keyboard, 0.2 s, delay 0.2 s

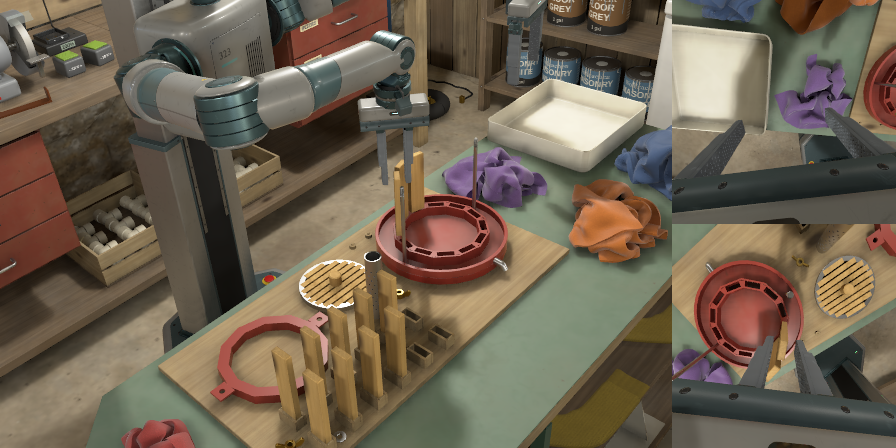R 54 774 1235, 0 100 0, -100 0 -3, 34. L 369 710 1563, 0 100 0, -51 0 -86, 128. Base. Camera 967, -5 58 81, 100 9 0

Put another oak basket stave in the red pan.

R> a5 r13 s41 q6
